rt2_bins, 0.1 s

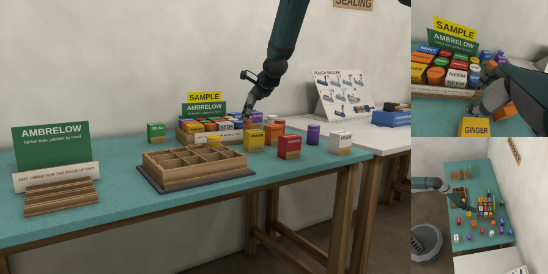R 583 -402 116, 32 15 -94, 42 -91 0, 51, tips 15 14 125, 21 79 125, 4 80 125. Base. Camera 151 619 322, 49 -83 -25, -86 -51 0

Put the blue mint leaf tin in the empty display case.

0 128 128 128 128 128 128 120 128 128 128 128 128 128 128 128 128 136 128 127
